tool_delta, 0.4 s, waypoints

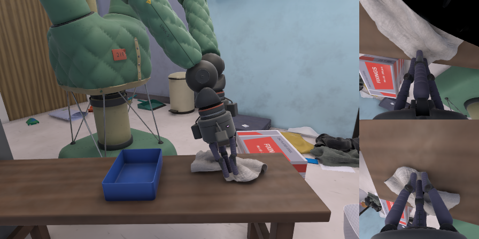R 111 314 490, 26 95 -18, -84 13 -52, 13. L 107 313 613, 10 98 -17, -85 0 -52, 14. Camera 674, -2 33 94, 100 5 0

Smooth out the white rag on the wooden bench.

R499500503 L499501504
